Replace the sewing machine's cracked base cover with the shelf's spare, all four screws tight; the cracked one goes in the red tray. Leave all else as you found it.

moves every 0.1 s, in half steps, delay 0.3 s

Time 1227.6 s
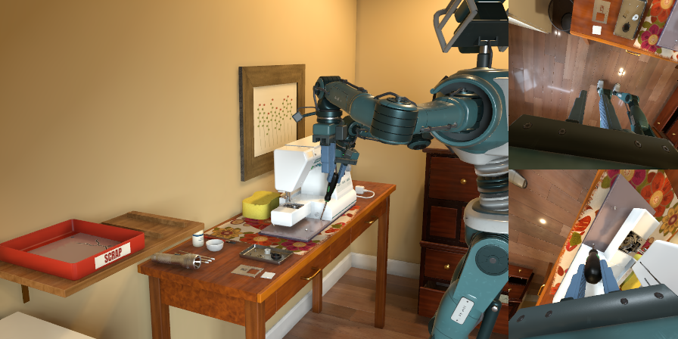C512 R567609713475595517412485455025e648570733 L546573589500600501547500588024e570531519

R500498500526398482500
R500498502526398482500
R500498502524396482500
R500498502524396482500
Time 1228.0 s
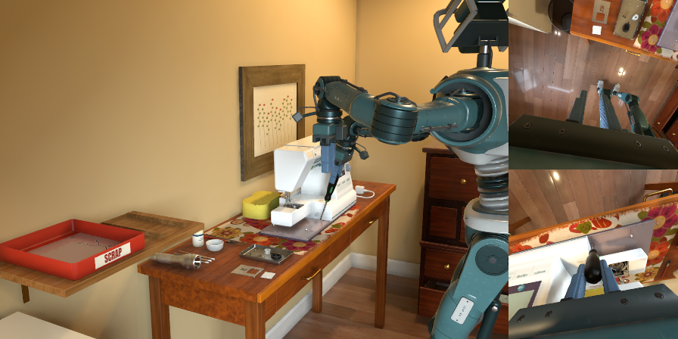C512 R567609713475595518468509406025e648563737 L546573589500600501547500588024e570531519

R498498502526398482500
R498500502526398482500
R500500500526396482500
R500498500527396484500
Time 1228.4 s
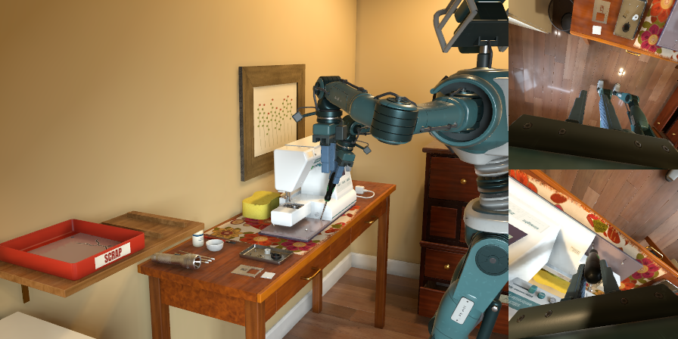C512 R567609713475595517545527415025e647557739 L546573589500600501547500588024e570531519

R500498500526398482500
R498498500526398482500
R498500500526396482500
R498500500526396482500
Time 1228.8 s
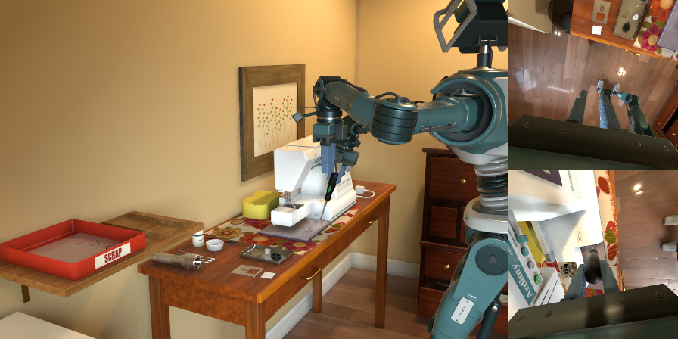C512 R567609714475595517593529477025e646552741 L546573589500600501547500588024e570531519

R498498500526398482500
R498498498526398482500
R500500498528396481500
R500500498526396482500
